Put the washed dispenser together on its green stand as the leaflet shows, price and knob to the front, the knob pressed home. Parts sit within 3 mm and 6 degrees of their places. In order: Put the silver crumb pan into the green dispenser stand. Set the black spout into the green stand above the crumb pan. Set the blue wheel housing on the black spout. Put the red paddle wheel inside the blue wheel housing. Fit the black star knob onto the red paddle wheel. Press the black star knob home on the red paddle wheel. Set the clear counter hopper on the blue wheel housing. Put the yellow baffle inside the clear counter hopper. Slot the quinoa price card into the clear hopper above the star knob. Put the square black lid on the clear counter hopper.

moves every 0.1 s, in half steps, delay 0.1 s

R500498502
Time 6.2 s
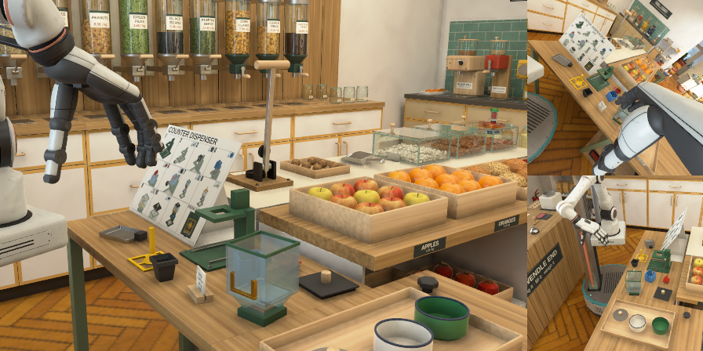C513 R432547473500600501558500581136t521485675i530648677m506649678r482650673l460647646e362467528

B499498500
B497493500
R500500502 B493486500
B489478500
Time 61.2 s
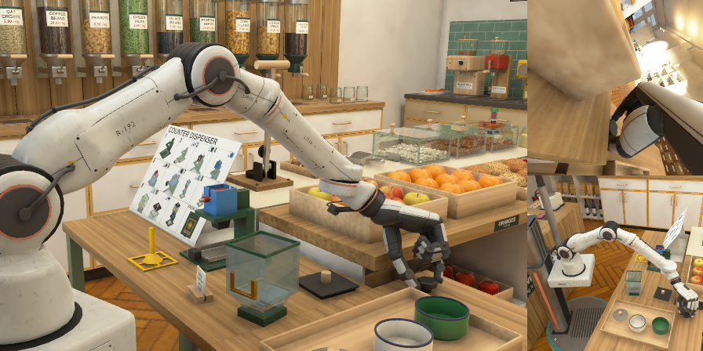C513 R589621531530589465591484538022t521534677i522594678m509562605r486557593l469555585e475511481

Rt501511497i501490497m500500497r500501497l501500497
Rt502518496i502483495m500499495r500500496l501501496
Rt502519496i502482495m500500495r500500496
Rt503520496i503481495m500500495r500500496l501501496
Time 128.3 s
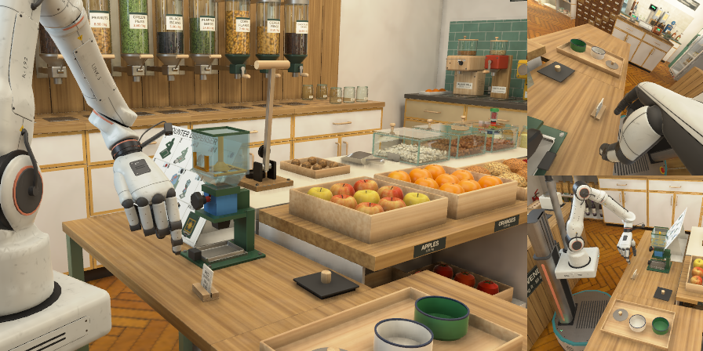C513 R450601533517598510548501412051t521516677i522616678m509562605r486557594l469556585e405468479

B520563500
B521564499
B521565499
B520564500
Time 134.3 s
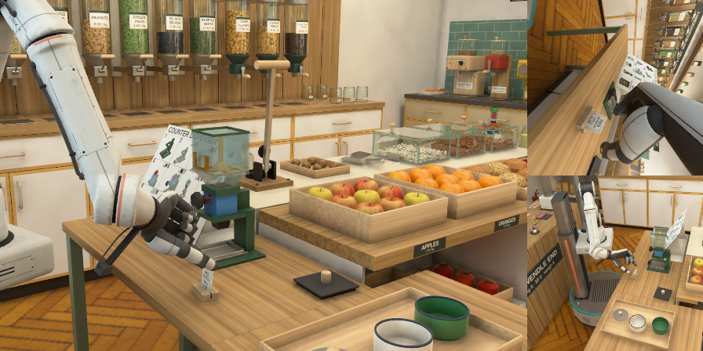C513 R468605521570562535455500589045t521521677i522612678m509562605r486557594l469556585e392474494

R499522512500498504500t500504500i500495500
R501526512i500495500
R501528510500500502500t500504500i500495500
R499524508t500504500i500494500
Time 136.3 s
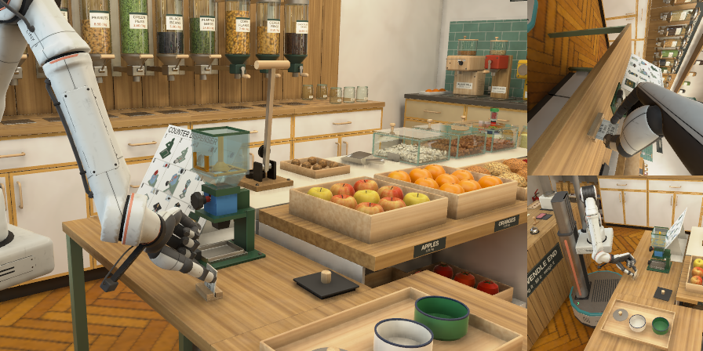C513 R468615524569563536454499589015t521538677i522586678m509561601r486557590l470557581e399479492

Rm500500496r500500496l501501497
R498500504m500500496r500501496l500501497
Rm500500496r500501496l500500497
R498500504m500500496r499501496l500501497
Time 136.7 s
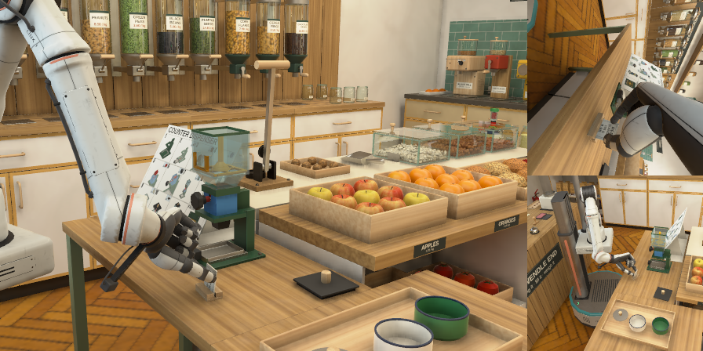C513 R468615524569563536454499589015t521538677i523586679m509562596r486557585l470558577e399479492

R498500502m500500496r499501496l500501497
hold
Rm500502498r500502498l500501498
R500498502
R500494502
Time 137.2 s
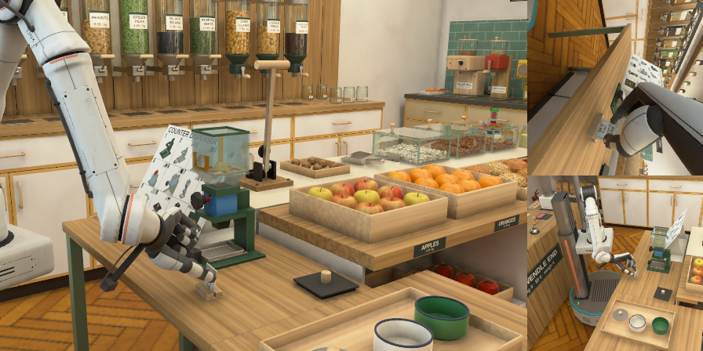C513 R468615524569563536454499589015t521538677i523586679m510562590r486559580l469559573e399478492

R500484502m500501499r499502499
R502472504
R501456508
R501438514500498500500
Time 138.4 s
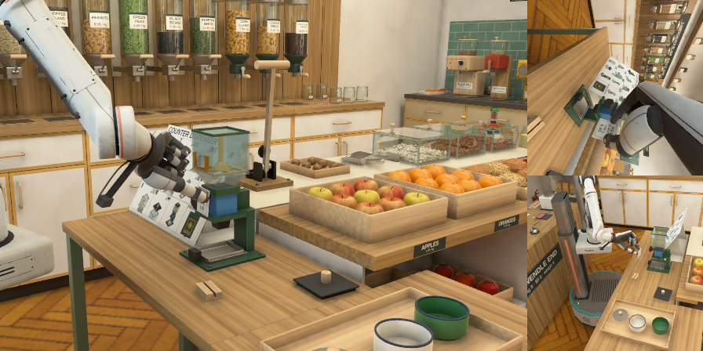C513 R463576538570558542450497587016t521538677i523586679m510564589r485561579l469560572e366464509

R473412562517492493500
R476416570515492493500
R482430575513492493500
R490448571510494495500
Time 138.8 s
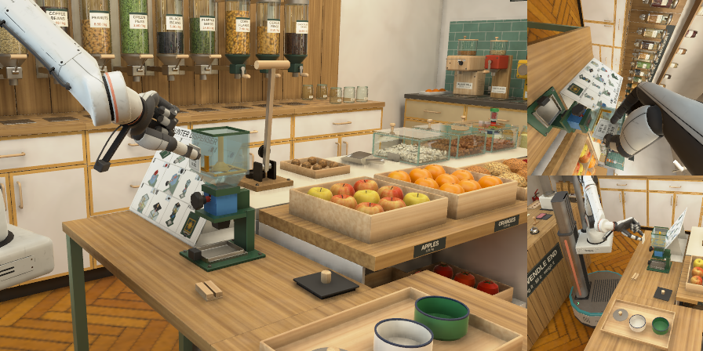C513 R456554553570549552445491583016t521538677i523586679m510564589r485561579l469560572e350463514

R499464560508496497500
R503480542
R504492524
R503498510
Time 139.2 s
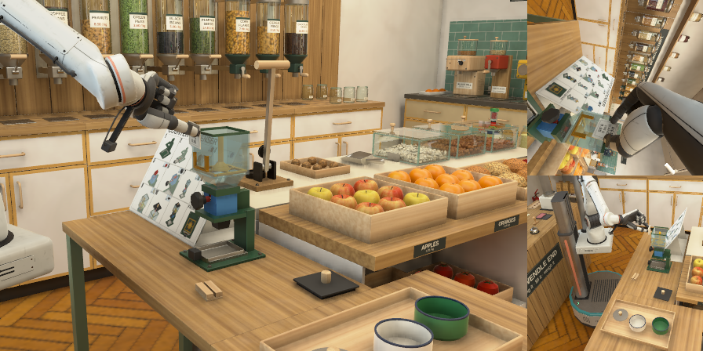C513 R455545566570545556443488581016t521538677i523586679m510564589r485561579l469560572e344463514

hold
R500500500
hold
hold
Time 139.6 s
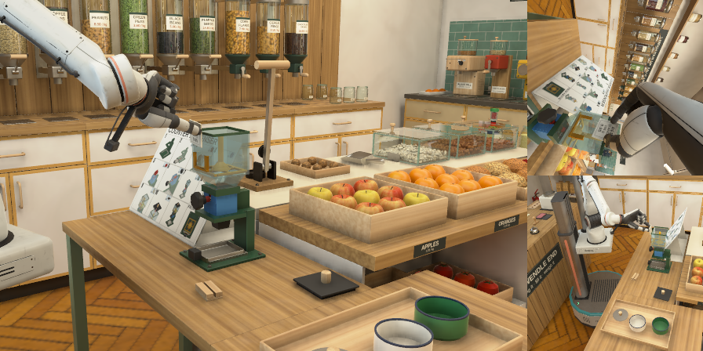C513 R456545567570544556442488581016t521538677i523586679m510564589r485561579l469560572e345463514

R502502500
R504504502
R506508502
R508510503
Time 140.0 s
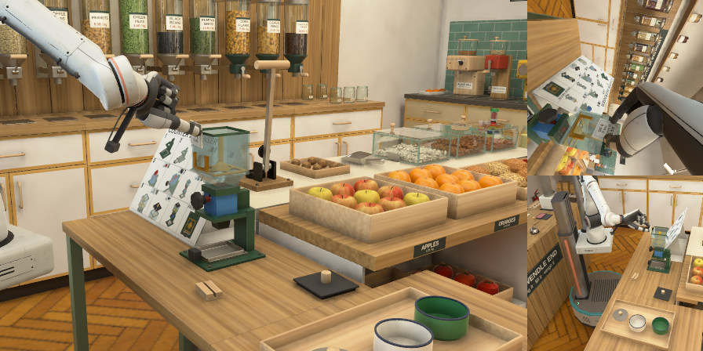C513 R456546567570544557442488581016t521538677i523586679m510564589r485561579l469560572e346463514

R508510503
R508510505
R508510505
R506510502
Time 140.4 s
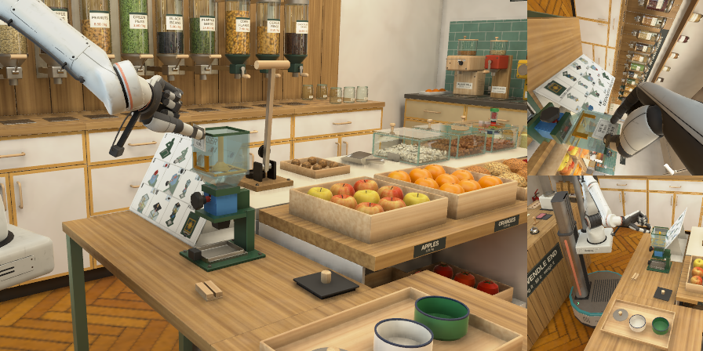C513 R458548568570544557442488581016t521538677i523586679m510564589r485561579l469560572e349463514

R504508502
R502508500498500500500
R500508500
R498508500498500500500
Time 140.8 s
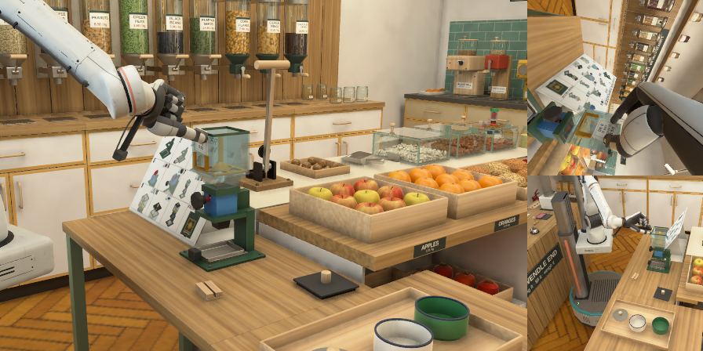C513 R459550569570544557442488581016t521538677i523586679m510564589r485561579l469560572e351463513

R498506500496500498500
R498506500492500495500
R498504502492500495500
R498504502492500495500
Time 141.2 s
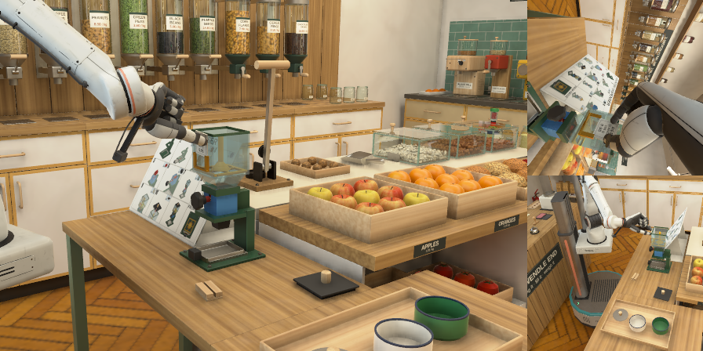C513 R459552568571545555442492581016t521538677i523586679m510564589r485561579l469560572e350463513

R498502502494500498500
R498502502
R498500502498500500500
hold
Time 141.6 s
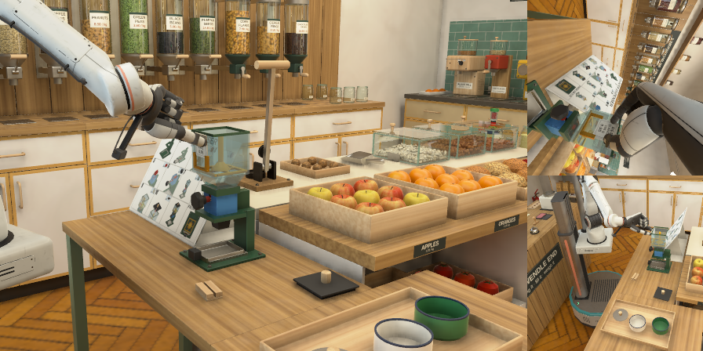C513 R459553569571545553442496581016t521538677i523586679m510564589r485561579l469560572e349463513

hold
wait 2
R500500498
R502500498
hold
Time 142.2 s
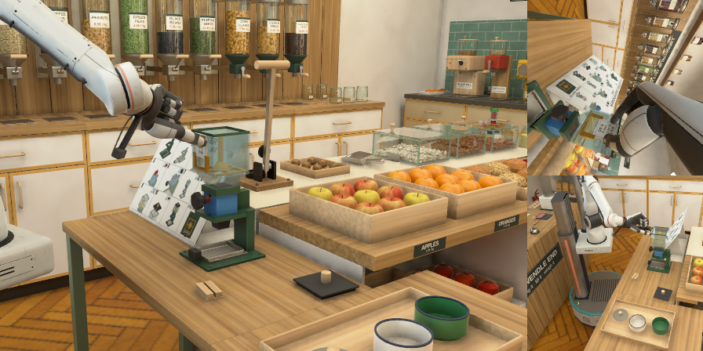C513 R458553569571546553442497581016t521538677i523586679m510564589r485561579l469560572e348463513

hold
hold
R498502500
R498506500498500498500
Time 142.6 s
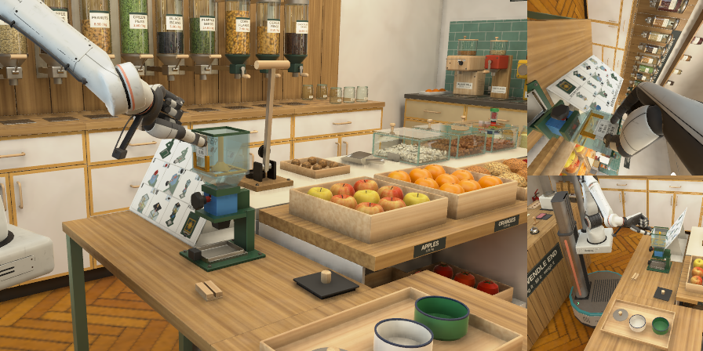C513 R459553569571546553442497581016t521538677i523586679m510564589r485561579l469560572e349463513

R498510500
R498512502496500500500
R498516502
R498516502498502500500
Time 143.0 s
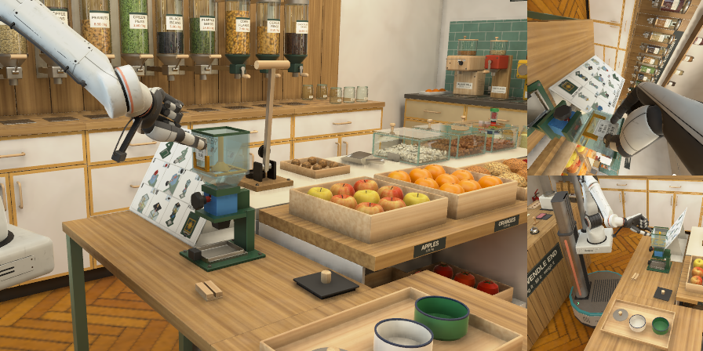C513 R458555569572546552442499581016t521538677i523586679m510564589r485561579l469560572e349463513

R498512500
R498506500
hold
R500500500
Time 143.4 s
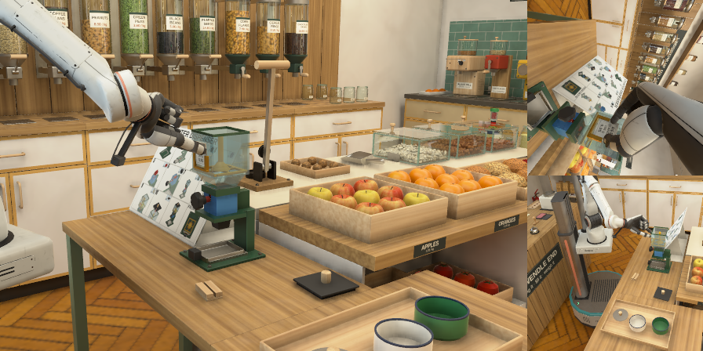C513 R458558569572546551442500582016t521538677i523586679m510564589r485561579l469560572e350463513

hold
hold
R500498500t501509498i501492497m499499501r500500501l501499501
Rt500501499i499504499m500497505r500499502l502497504
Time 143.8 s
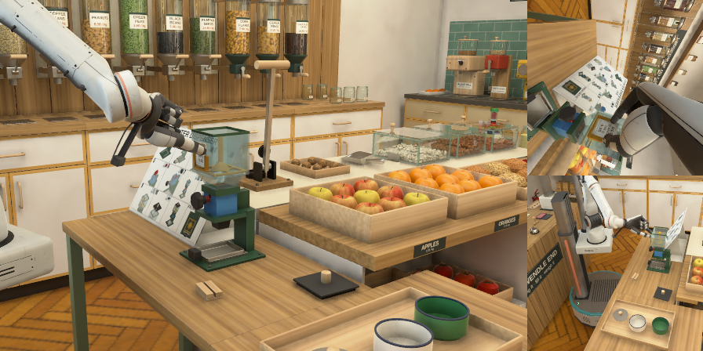C513 R458558569572546551442499582016t521538677i523586679m510564589r485561579l469560572e350463513

Rt500491500i499517500m499500509r500497507l501498506
Rt500487500i499521500m500499509r500497512l501498507
hold
R498498500m500500503r500499507l500499502
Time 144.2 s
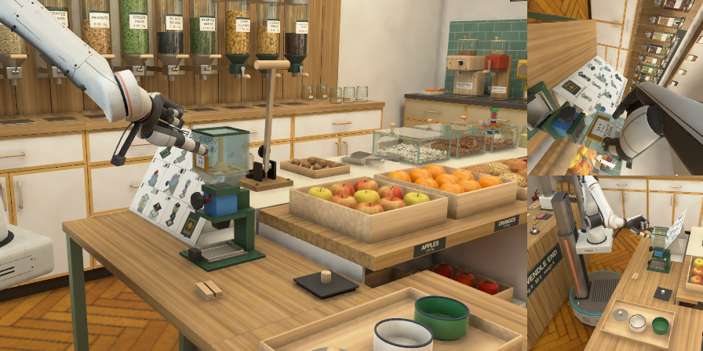C513 R458557569572546551442499582030t521530676i522602678m509563598r486558587l469557578e350463513

R494494496m500500506l500500502
R489490491l500500502
R481484483498496500500l501500502
R474480474498492500500l501500502
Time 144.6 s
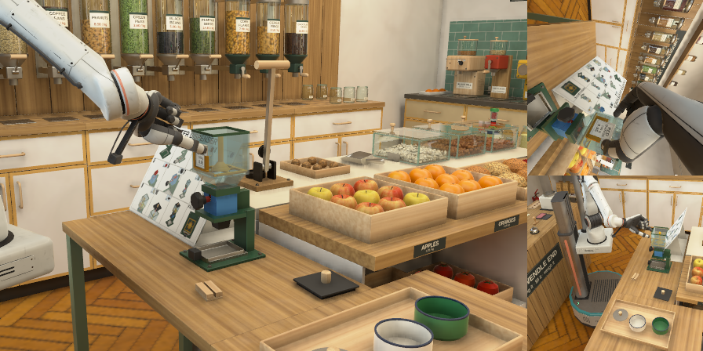C513 R456556568572546551442500582039t521525676i521608678m509562605r486557594l469556582e348463513

R475478464498482502500
R479482454494472502500l500499502
R496490448490460503500
R512500447486452503500
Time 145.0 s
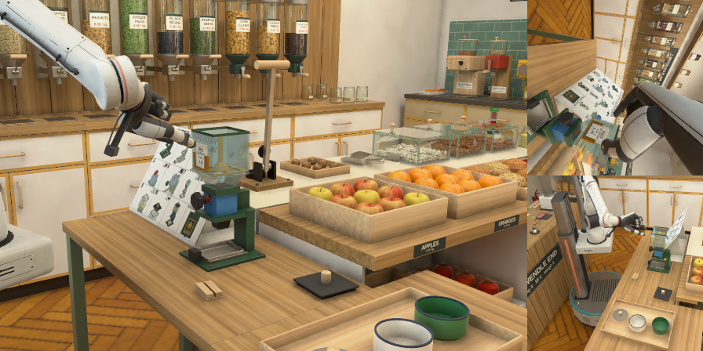C513 R451552561565548559432501574039t521525676i521608678m509562605r486557594l470556584e347463514

R536510451482448503500
R551518458480448500500
R561526465478448498500
R568530471474450496500
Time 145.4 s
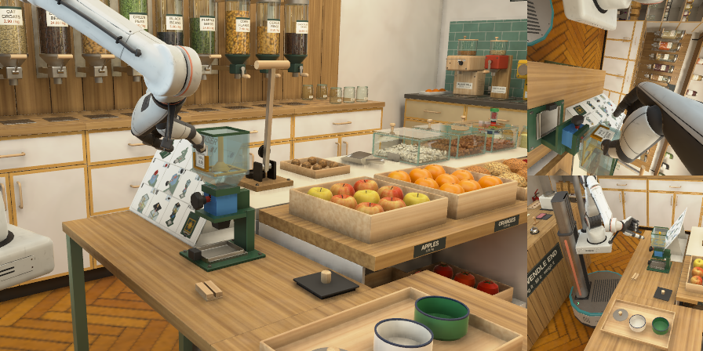C513 R457554550537557574408509538039t521525676i521608678m509562605r486557594l469555585e370465510

R576532476472452494500
R580534478471452492500
R584538480471452490500
R581538486471454490500
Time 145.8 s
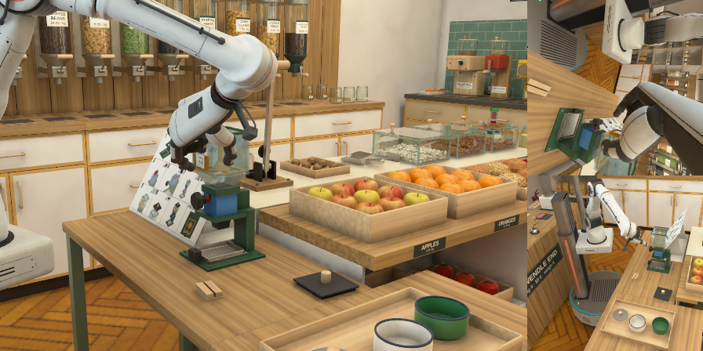C513 R472562544512570570402517499039t521525676i521608678m509562605r486557594l469555585e396474509

R583540488469454488500
R587542489467456485500
R587546491467456483500
R585546493469456484500
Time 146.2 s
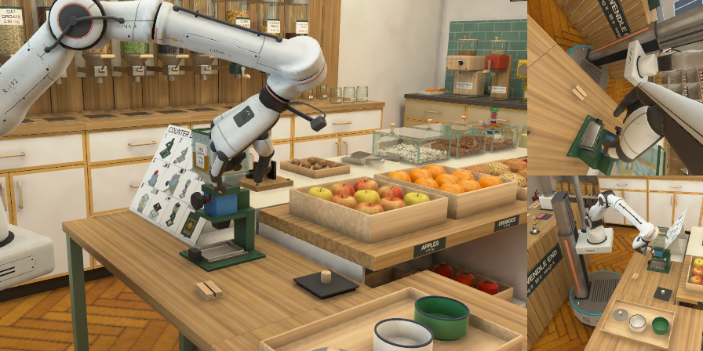C513 R488570540497583556408520465039t521525676i521608678m509562605r486557594l469555585e417489515

R585548493469454484500
R585548495471454484500
R583552496471452484500
R581552496473452482500
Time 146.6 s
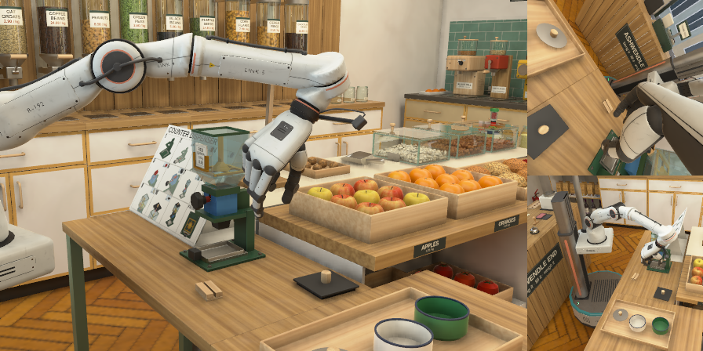C513 R506581537490593535428517432039t521525676i521608678m509562605r486557594l469555585e431509525

R578554498475452482500
R576556498477450482500
R570560499479450482500
R564558499481448483500
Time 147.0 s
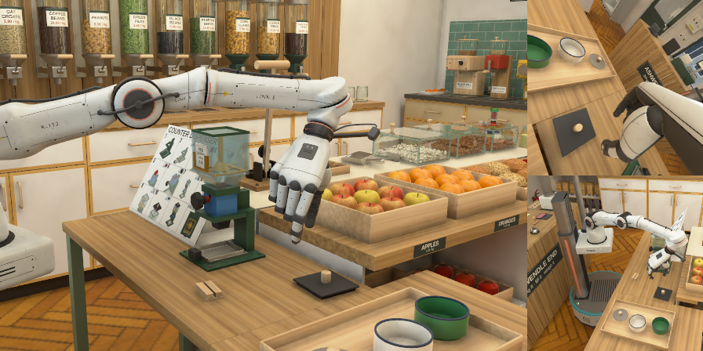C513 R524596534491599512464508407039t521525676i521608678m509562605r486557594l469555585e437527533

R550554504487454483500
R536546505491460485500
R520532504493470487500
R510520505497480492500
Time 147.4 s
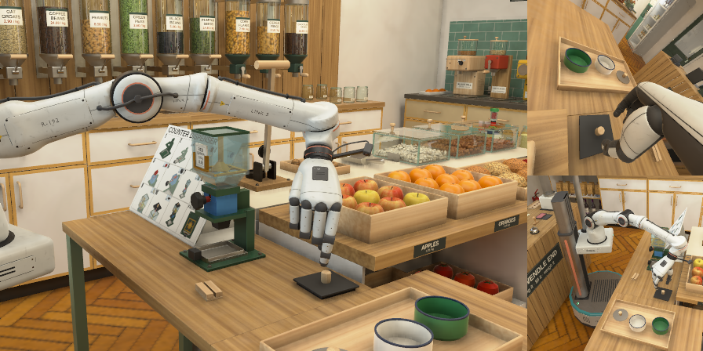C513 R533606534496600501493501400039t521525676i522608678m509562605r486557594l469555585e435525537

R502508504498490494500
hold
R498498500
hold
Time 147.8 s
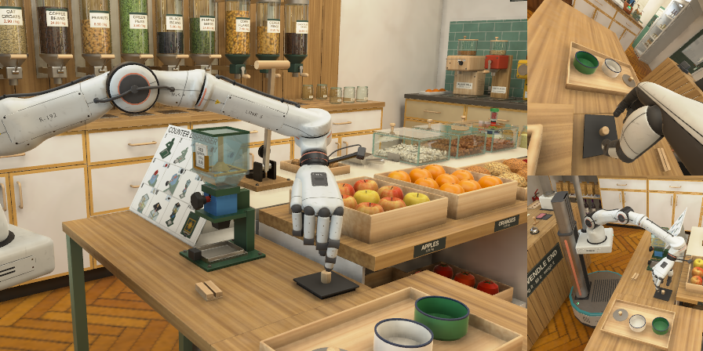C513 R535609534500600499503499400039t521525676i522608678m509562605r486557594l469555585e433520538

hold
R498498500
R498500500t500505500i500495500
R496506500
R496512500502500500500t500505500i500495500
R496518500t500504500i500495500
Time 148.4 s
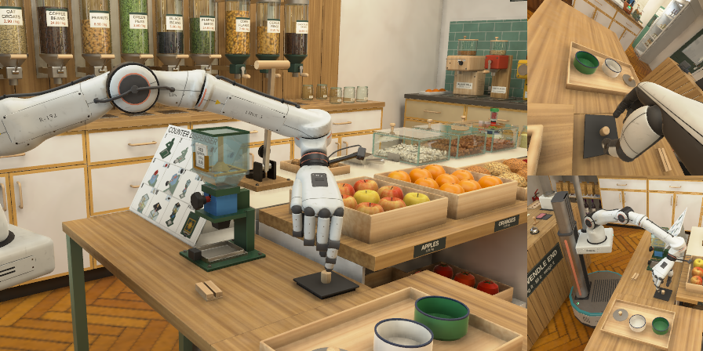C513 R535610534500600499503499400033t521528676i522604678m509562605r486557594l469555585e433520538

R498522498t500504500i500495500
R498528500t500504500i500495500
R496526500t500504500i499495500
R496522500t500504500i499495500
